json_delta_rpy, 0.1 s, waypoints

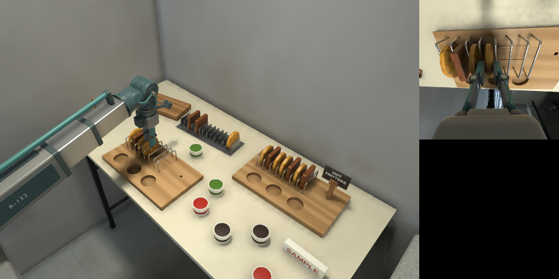R 698 112 874, 0 6 -100, 2 -100 -6, 17. Base. Camera 224 -673 1636, 54 54 -65, 70 -71 0

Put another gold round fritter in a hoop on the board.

{"arm": {"position": {"x": -0.2, "y": 0.0, "z": 0.1}, "grip": 0.21}, "base": {"forward": 0.2, "left": 0.1, "turn_left": 0.0}}
